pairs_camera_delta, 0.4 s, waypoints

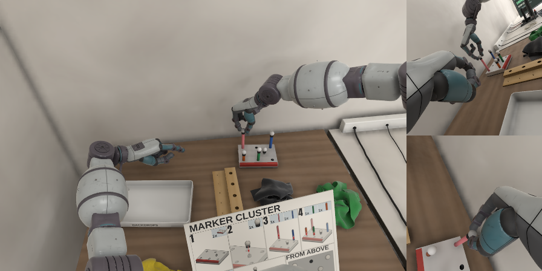R 169 -30 1214, 9 76 65, -71 -40 58, 2, tips 20 43 152, 27 74 155, 9 56 78. L -146 100 1121, 47 45 76, -70 71 2, 0, tips 44 -96 117, 40 -136 150, 8 -50 80. Base. Camera 931, -6 -74 -66

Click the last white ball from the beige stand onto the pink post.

R: position x=+1 y=+9 z=+7 rotation rx=-0.4 ry=+0.2 rz=-0.3 grip=-2 thumb thumb_x=+5 thumb_y=+28 thumb_z=-11 index index_x=+2 index_y=-28 index_z=-12 middle middle_x=+0 middle_y=+0 middle_z=+0 | L: position x=-1 y=-1 z=+2 thumb thumb_x=+0 thumb_y=+0 thumb_z=+0 index index_x=+0 index_y=+0 index_z=+0 middle middle_x=+0 middle_y=+0 middle_z=+0 | base forward=+0 left=+0 turn_left=+0.0
